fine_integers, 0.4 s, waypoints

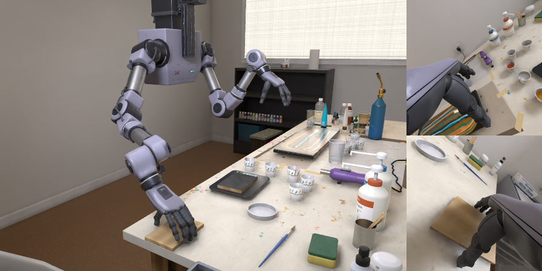R 507 -638 12, 2 0 -100, 100 0 2, 96, tips 15 -19 120, 27 113 120, 5 113 122, -17 113 118, -40 104 102. L 510 97 288, 0 0 -100, -100 0 0, 96, tips 15 12 123, 26 -105 124, 5 -106 125, -16 -106 122, -40 -102 103. Base. Camera 1033 -1274 510, -53 81 -26, 83 55 -1
50661,-63805,1210,22116,22068,211,9600,1511,-1851,11951,2671,11260,12043,500,11299,12170,-1679,11289,11795,-4026,10444,10151,50960,9659,28766,-22221,22179,29,9600,1503,1196,12309,2592,-10540,12444,500,-10616,12531,-1611,-10632,12169,-3972,-10201,10319,0,0,0

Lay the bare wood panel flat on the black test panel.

50681,-63782,1216,22115,22066,210,9204,1510,-528,12462,2567,10566,12415,500,9876,12533,-1524,9899,12165,-3833,9623,10633,50971,9668,28782,-22219,22172,25,9600,1500,1194,12310,2592,-10540,12445,500,-10616,12531,-1611,-10632,12169,-3972,-10201,10319,9,-58,-1
